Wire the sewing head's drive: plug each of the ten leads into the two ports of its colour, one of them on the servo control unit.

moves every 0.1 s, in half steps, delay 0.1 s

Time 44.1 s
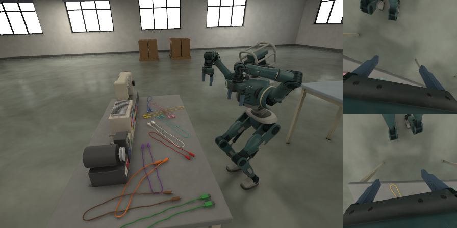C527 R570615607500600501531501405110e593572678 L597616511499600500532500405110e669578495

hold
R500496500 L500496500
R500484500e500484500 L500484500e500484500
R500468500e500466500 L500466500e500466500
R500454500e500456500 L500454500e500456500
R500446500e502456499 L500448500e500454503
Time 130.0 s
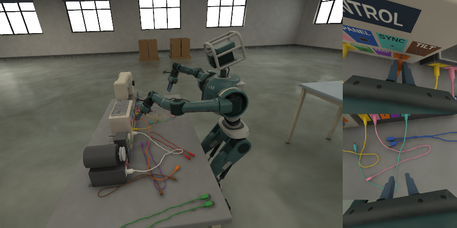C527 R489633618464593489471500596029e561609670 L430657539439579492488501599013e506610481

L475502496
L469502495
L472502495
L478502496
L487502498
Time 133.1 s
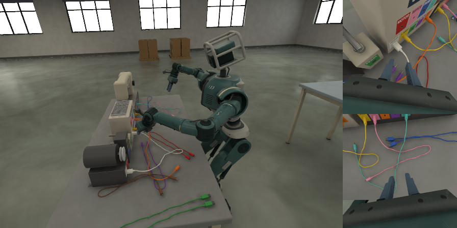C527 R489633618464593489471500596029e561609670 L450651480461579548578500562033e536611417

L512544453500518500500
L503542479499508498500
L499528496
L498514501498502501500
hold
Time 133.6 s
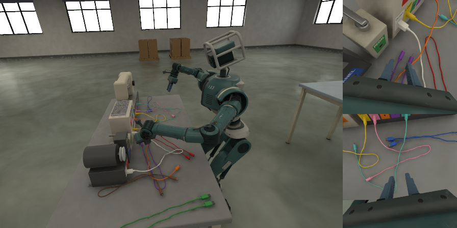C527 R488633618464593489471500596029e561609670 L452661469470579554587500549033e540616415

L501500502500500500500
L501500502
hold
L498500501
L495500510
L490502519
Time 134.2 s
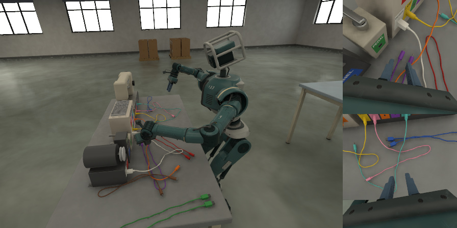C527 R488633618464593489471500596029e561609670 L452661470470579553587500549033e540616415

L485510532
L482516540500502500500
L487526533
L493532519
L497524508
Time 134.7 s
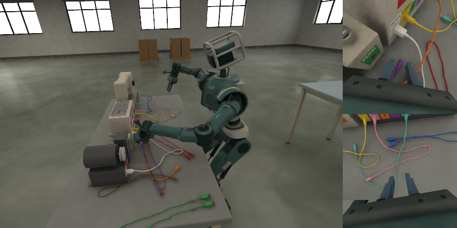C527 R488633618464593489471500596029e561609670 L448666478471579554588500548033e534618420

L498512501
L499504498
hold
L500500500
L500500500500500500468
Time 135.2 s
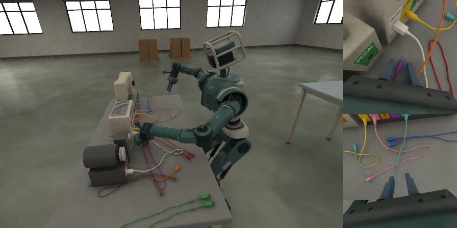C527 R488633618464593489471500596029e561609670 L448668478470579554588500548033e534620420

L500500500
hold
hold
hold
hold
hold
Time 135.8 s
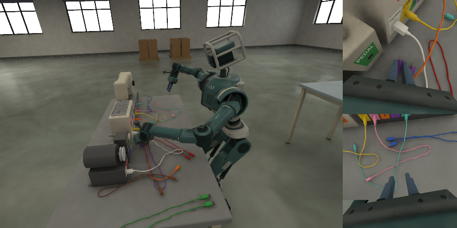C527 R488633618464593489471500596029e561609670 L448668478470579554588500548013e534620420

hold
L501492502
L504478502
L514446509500494500500e511468485
L526418517500488500500
L538402528500480500500
L546398537500472500500
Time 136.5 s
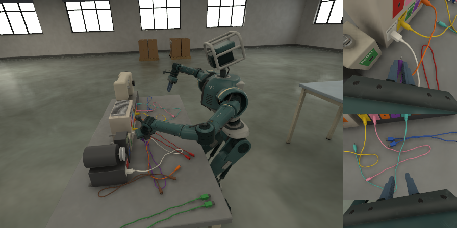C527 R488633618464593489471500596029e561609670 L451657480468579552585501552013e536614418

L550398544500466500500
L551404549502462499500
L549414558502460499500
L542422569502458499500
L530442583502456499500
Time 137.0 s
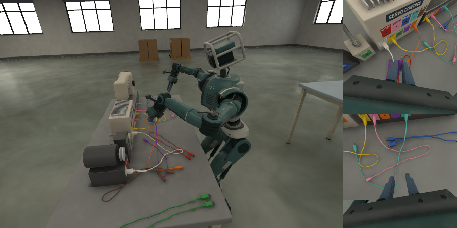C527 R489633618464593489471500596029e561609670 L465631493452579539564501577013e539600415

L517464595502454499500e430444572
L491502596502454499500e419460593
L467536590502456499500e418482607
L450566573502456499500
L441580554501458502500
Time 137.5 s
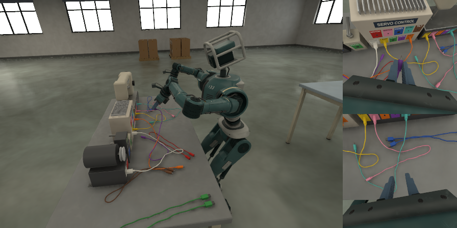C527 R488633618464593489471500596029e561609670 L464628519440579514524501597013e516590442

L434588540501462502500
L430590530500466500500
L431582521500472500500
L434570513501480502500
L446552502501488502500
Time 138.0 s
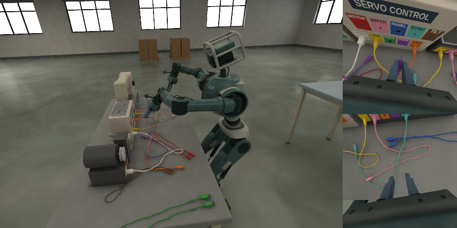C527 R488633618464593489471500596029e561609670 L448649528438579495494501600013e508599460

L460536497
L475520498502498499500
L487508498
L496502498
hold
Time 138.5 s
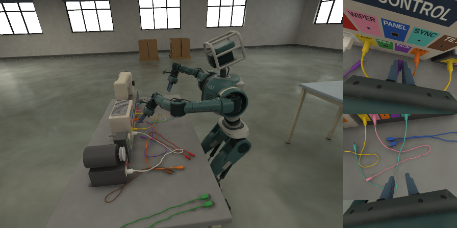C527 R488633618464593489471500596029e561609670 L438657528439579492488500599013e506605467

hold
L488500495498494501500
L476498494500490503500
L479498497501492502500
L487500498
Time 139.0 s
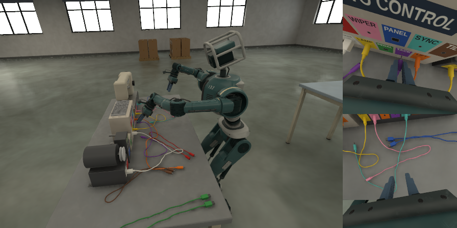C527 R488633618464593489471500596029e561609670 L435657528438578489483500599013e506605469

L490500498
L489500499
L485500498498500501500
L483500496
L479500494
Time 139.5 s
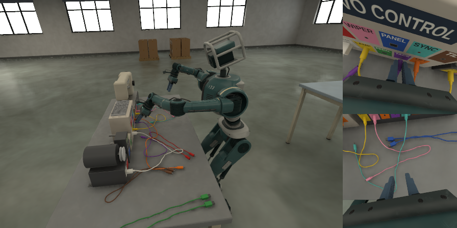C527 R489633618464593489471500596029e561609670 L432657527439578489483500599012e506606471

L479500494
L475500493
L471500491
L471500491
hold
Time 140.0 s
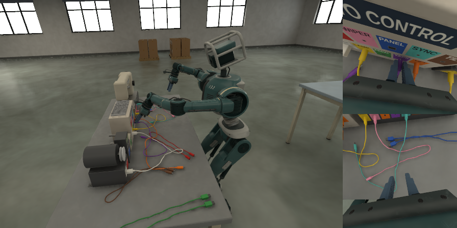C527 R489632618464593489471500596029e561609670 L431657528441580489483501599013e506606472

L488502495
L499502496
L502502496
hold
hold
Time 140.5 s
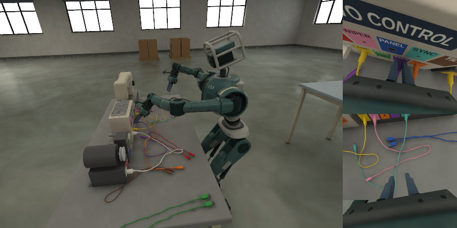C527 R488633618464593489471500596029e561609670 L430657527438578490483500599012e506606471

L495502497
L489502496
L485502495
L479502494
L474502491
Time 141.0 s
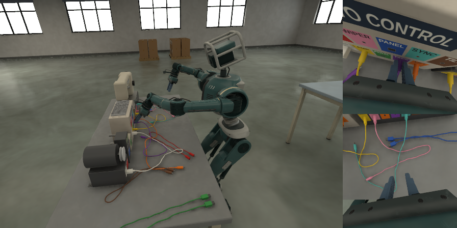C527 R489632618464593489471500596029e561609670 L430657527439579489483500599012e506606472

L469502492
hold
L472502493
L486502493
L499502496
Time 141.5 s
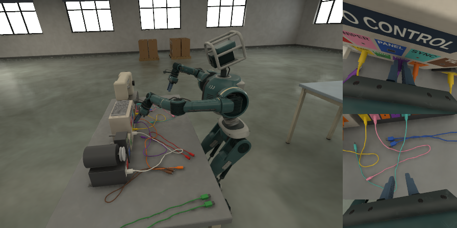C527 R489633618464593489471500596029e561609670 L430657527440579489484501599012e506606472

L502502496
hold
hold
hold
L500504497499498498517
hold
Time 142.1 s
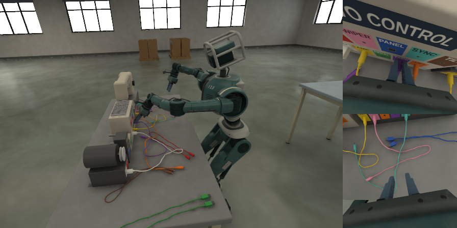C527 R488633618464593489471500596029e561609670 L430657527438578490484500599012e506606471

hold
hold
L501496502
L506492500
L511484498500502500500e502484487
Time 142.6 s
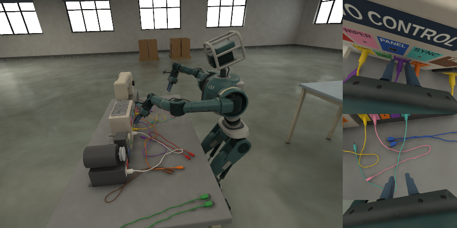C527 R488633618464593489471500596029e561609670 L430657527438578489483501598029e506606471

L528472483502510499500e506474458
L544462469502520496487
L550470448500534494500
L547482432499548493500
L543494428501556492500
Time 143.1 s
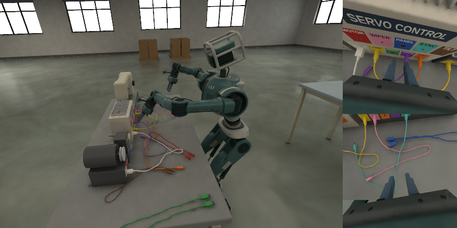C527 R489633618464593489471500596029e561609670 L440650518440580501503501600016e511600449

L538498432499560490500
L535502434496562490500
L534502436495564491500
L534502438495566491500
L535502440493568492500
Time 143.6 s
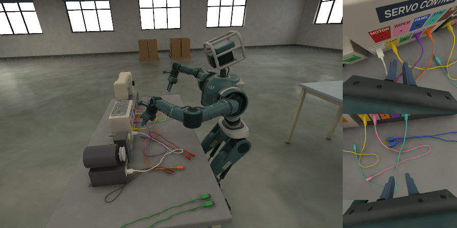C527 R488633618464593489471500596029e561609670 L450649502454584527552501585016e523602429

L535502440492568494500
L536502441491568492500
L536502441490568495500
L536504439490568495500
L538506437489568496500
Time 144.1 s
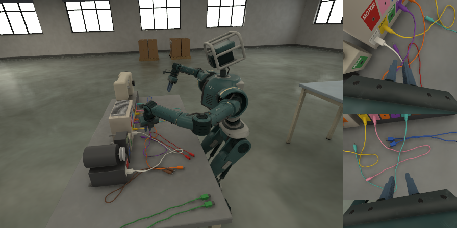C527 R488633618464593489471500596029e561609670 L461650483485590542595501532016e532605420

L538506437489568499500
L540506433490566501500
L540508430490564501500e512496489
L543512428490562501500e517496485
L543516425491558502500e524500482
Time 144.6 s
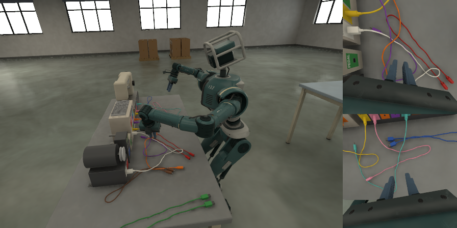C527 R488633618464593489471500596029e561609670 L470651467508593535597500476016e535605418

R500500500 L541526432493548504500e527504479
L535534443494538502500e527506482
L526536463496524501500
L518536484498510501500
L509526498
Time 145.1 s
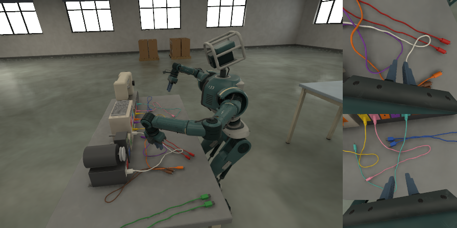C527 R488633618464593489471500596029e561609670 L480659451519595524580500440016e541607413

L503512500
L500504500
hold
hold
hold
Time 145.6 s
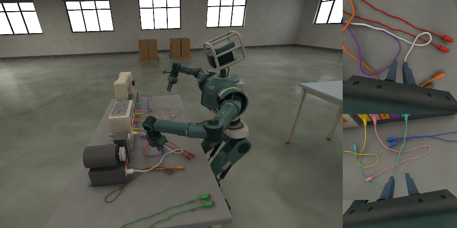C527 R488633618464593489471500596029e561609670 L482662450518595524579500439016e542608413

L504500507500498500500
L509502516500492500500
L515508526500482500500
L519512534500472500500
L519516537500468500500
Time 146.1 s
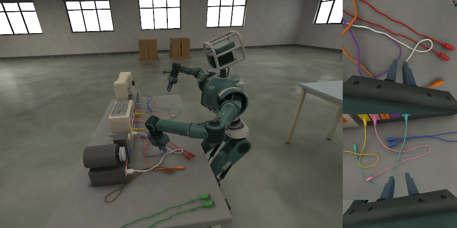C527 R488633618464593489471500596029e561609670 L484664455516595525585500447016e544608412

L519522534500470500500
L514528525500480500500
L510532515502490499500
L504524507
L501512502
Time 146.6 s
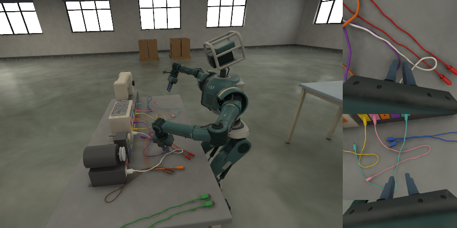C527 R488633618464593489471500596029e561609670 L488670461511595528593500464016e547611410

hold
L500504500500500500500
L500504500500500500497
hold
L498504501500500500497
hold
